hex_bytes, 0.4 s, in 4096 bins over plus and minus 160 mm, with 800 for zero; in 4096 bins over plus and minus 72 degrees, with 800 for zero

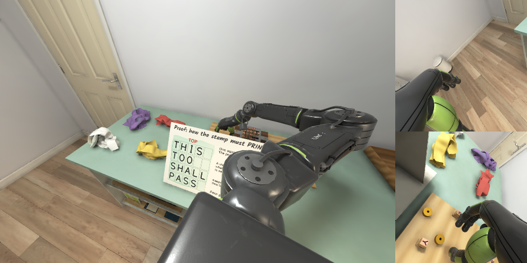R 147 499 546, 3 100 5, -92 1 39, 36, tips 15 21 124, 24 72 125, 6 72 125, -10 40 66, -22 39 60. L -570 239 -68, 0 100 0, 87 0 -50, 96, tips 15 12 123, 21 -106 124, 4 -106 125, -13 -107 122, -28 -104 102. Base. Head -60 40. Camera 614, 0 65 76, 100 0 0

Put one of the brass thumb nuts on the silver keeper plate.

A5B9E98E87F483B6A89F08008008008008008008008008008008008008008008008007FB802800800800000800800800800800800800800800800800800800800800800800800800800
